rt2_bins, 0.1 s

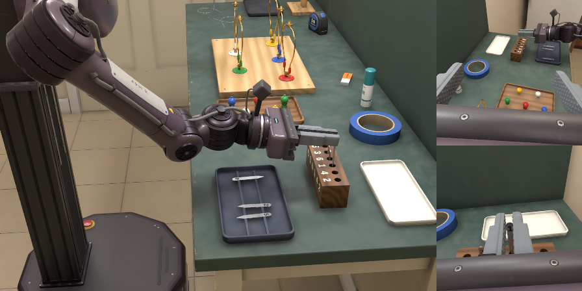R 556 -405 114, 99 -4 -14, -4 -100 1, 8. L 480 83 314, 25 -92 -29, -97 -24 -9, 110. Camera 308 -1204 615, 4 84 -53, 100 -6 -2

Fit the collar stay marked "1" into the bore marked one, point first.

0 128 128 123 128 128 128 242 128 128 128 128 128 128 0
